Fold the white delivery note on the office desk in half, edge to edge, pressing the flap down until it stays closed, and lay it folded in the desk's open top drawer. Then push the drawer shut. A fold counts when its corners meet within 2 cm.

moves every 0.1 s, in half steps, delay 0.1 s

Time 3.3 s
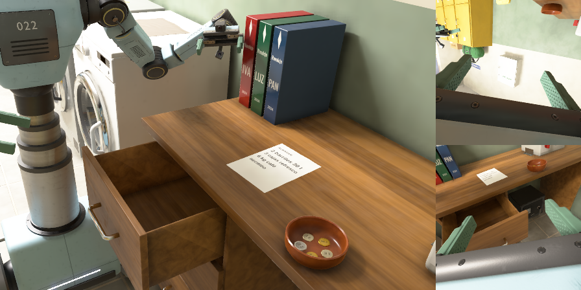C530 R411600423595527516519492402110e306629444 L504591543491516402598486489110e447623603

hold
L493500483497494493500
L484502459492486480500
L485506431488480464500
L496508409488474449500
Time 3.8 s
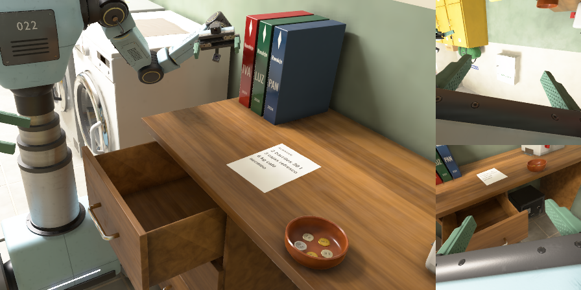C530 R411600423595527516519492402110e306629444 L502591537500513401597475497110e444626601

L513508398495476439500
L529506396505480433500
L541510399515488431500e535516443
L544514405524498432500e556502458
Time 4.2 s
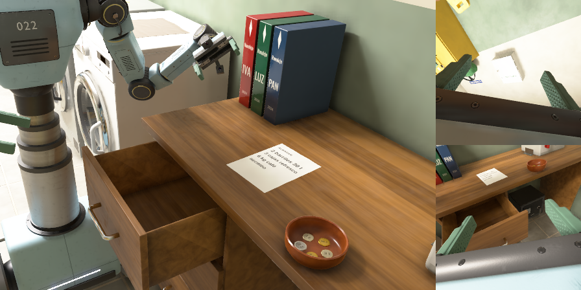C530 R411600423595527516519492402110e306629444 L506593515519506402574434510110e440636586

L541518410532506435500e570486476
L538522418537512437500e577474488
L537528425540516439500
L537532431541520442500
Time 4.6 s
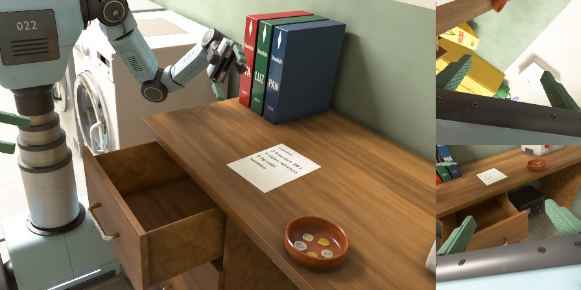C530 R411600423595527516519492402110e306629444 L514597496519519404534407488110e453634579

L535536438545524445500
L535538447548528448500
L536542455550530452500
L538546461550530454500
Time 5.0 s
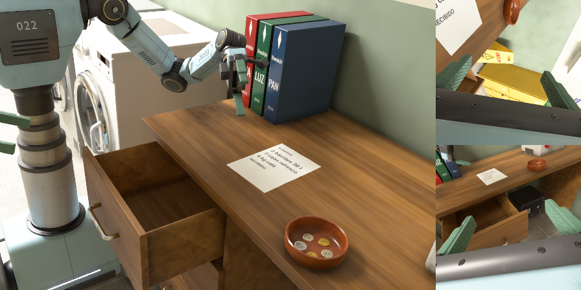C530 R411600423595527516519492402110e306629444 L522605481513547412485414452110e476620578

L539548469551530456500
L543550478553532459500
L549552487556532462500e558438457
L551550492557532464500e548448442
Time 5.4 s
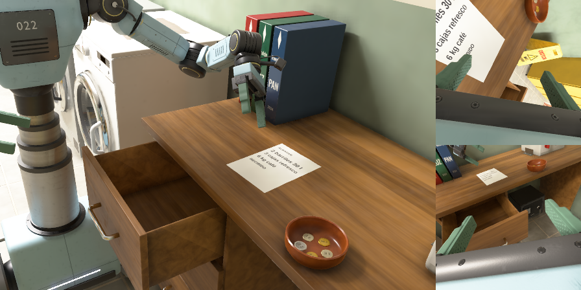C530 R411600423595527516519492402110e306629444 L530615475512570429452442434110e487609574

L550548497558532468500
L553548504560530472500
L547542505552526479500
L536528503539520484500
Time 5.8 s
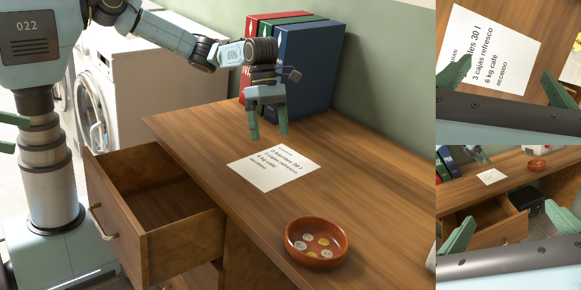C530 R411600423595527516519492402110e306629443 L541625475518591461426486434110e496599560

L520516503522512489500
L507506501509504494500
hold
hold
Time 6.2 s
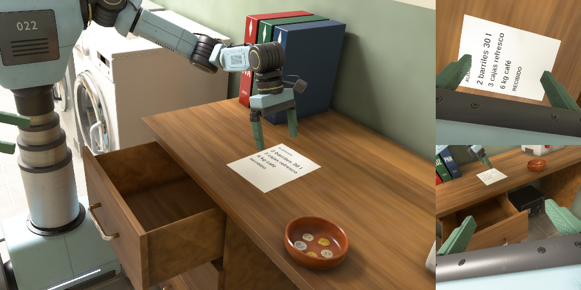C530 R411600423595527516519492402110e306629444 L545628475521594473421500439110e497596552

L500504500
L503522497
L505542491500502500500
L506556489
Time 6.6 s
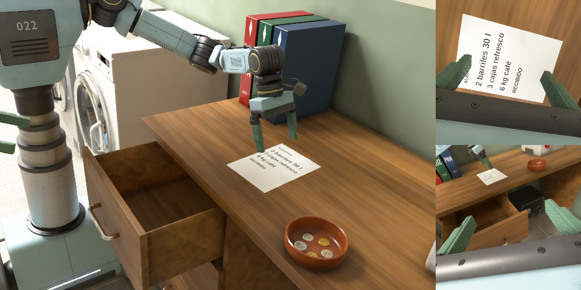C530 R411600423595527516519492402110e306629443 L545631474521594473421500439110e497597552

L506560489500502500500
L503546492
L501530497
L500522500
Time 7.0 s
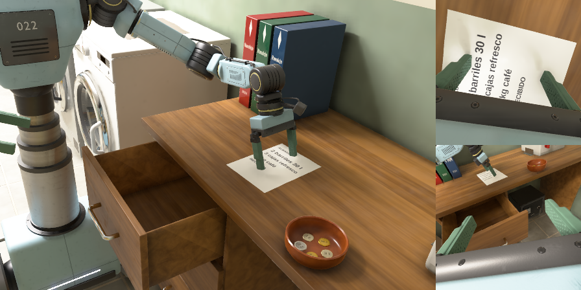C530 R411600423595527516519492402110e306629443 L546643472521594473420500440110e495601550

L500520500
L500512500
L500510500
hold
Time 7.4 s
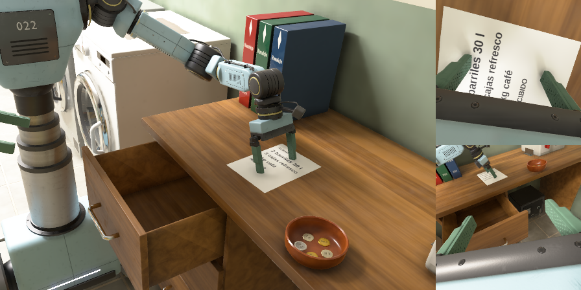C530 R411600423595527516519492402110e306629444 L546644472521594472420500440110e495602550

hold
L500508500501500502490
L498508501501500502490
L496508501500500500490
L496508501500500500490
L497508503501500502490
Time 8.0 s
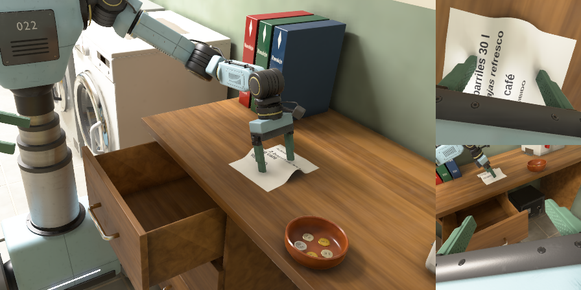C530 R411600423595527516519492402110e306629444 L546644472521594472420500440090e495602551

L498508505503500501490
L497508503503500501490
L497508503501500502490
L497508503501500502490
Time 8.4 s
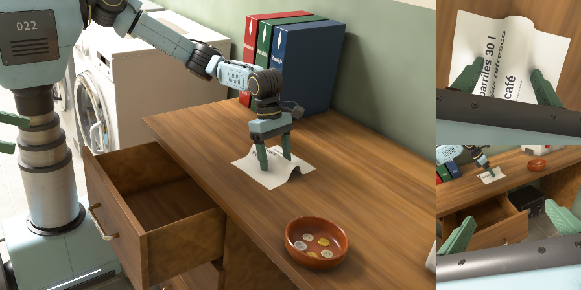C530 R411600423595527516519492402110e306629444 L545644473521594472420500440074e495602551

L498508505503500501490
L497508503501500502490
L497508503501500502490
L497508503500500500490
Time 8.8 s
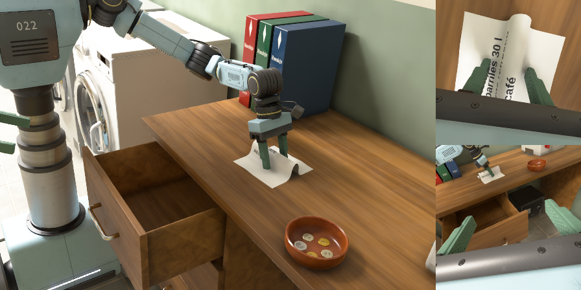C530 R411600423595527516519492402110e306629444 L545644473521594472420500440051e495602552

L497506503503500501490
L497500503503500501490
L499492503
L501482502500500500497
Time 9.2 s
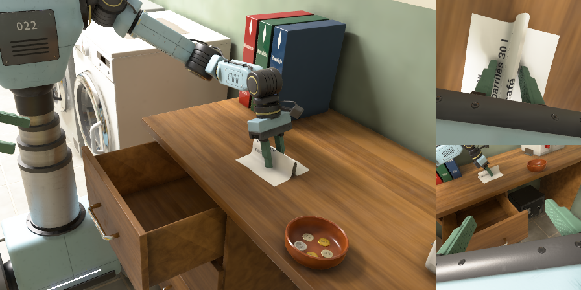C530 R411600423595527516519492402110e306629443 L545644474521594473420500440035e495602552

L500476500
L500484500
hold
hold
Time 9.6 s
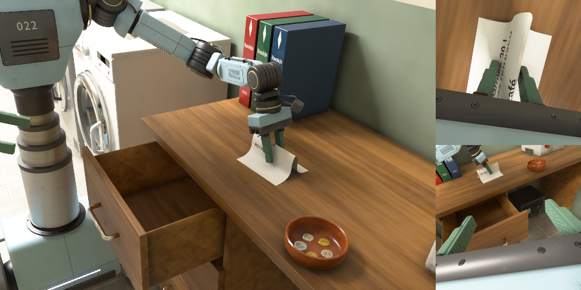C530 R411600423595527516519492402110e306629443 L545641474521594473420500440032e495601552

hold
L499490498500500500490
L499478498500500500490
L500470500500500500490
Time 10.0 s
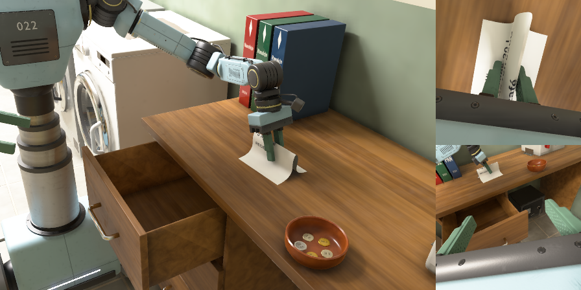C530 R411600423595527516519492402110e306629443 L545638474521594473420500440022e496600552

L500468500498500501490
L498460501498500501490
L496452500502500499494
L488458498506502493494
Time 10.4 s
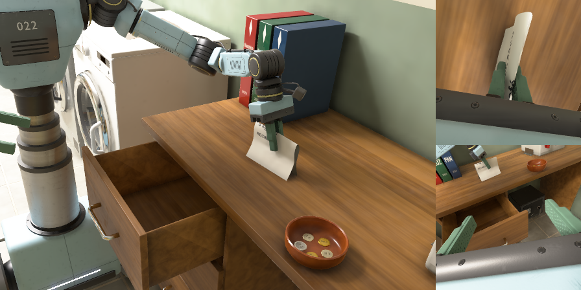C530 R411600423595527516519492402110e306629443 L545631474521594472420500440005e497598552

L475474497510502487500
L459490495515504479500
L448502495519504473500
L443508493521504472500
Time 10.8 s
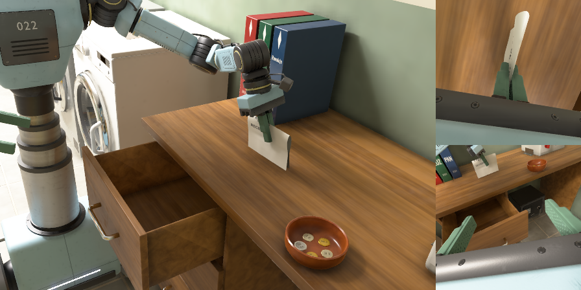C530 R411600423595527516519492402110e306629443 L538626473532593480420515442002e497597552

L443510493521506472500
L445512492521506472500
L448514493521504472500
L451520492519502473500
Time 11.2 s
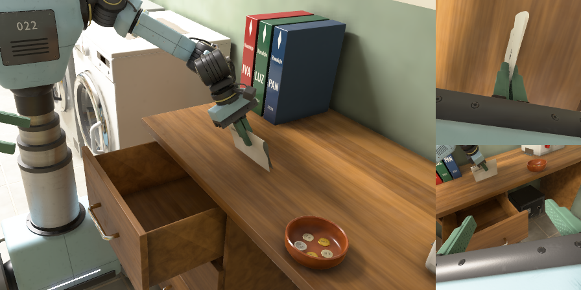C530 R411600423595527516519492402110e306629443 L524629471553584494425544451002e495601548

L453526491518502475500
L453532491518500475500
L455536490516500476500
L462534492515500479500
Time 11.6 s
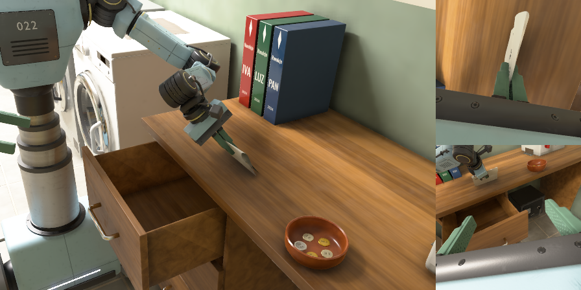C530 R411600423595527516519492402110e306629443 L515634470567574502434561457002e492604542

L470528495512500482518
L481512495507500491500
L491500495503500497540e500494489
L496490495500500500500e513476490
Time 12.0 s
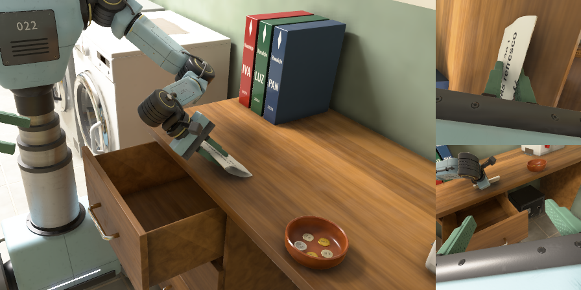C530 R411600423595527516519492402110e306629444 L509638468575566507441571462033e489608536

L494488496e522462489
L488490492e520458485
L483492490e516460481
L473492487497500503500e514460475
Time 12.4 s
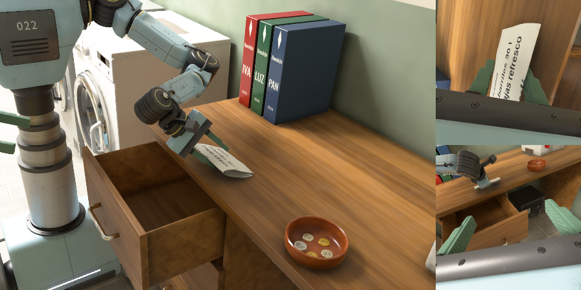C530 R411600423595527516519492402110e306629444 L507636466575566507441571462044e493599533

L464490485497498508500e513456473
L457488485495498509500e508458473
L454486488494500511500e506464478
L461488500492500516500e513468499
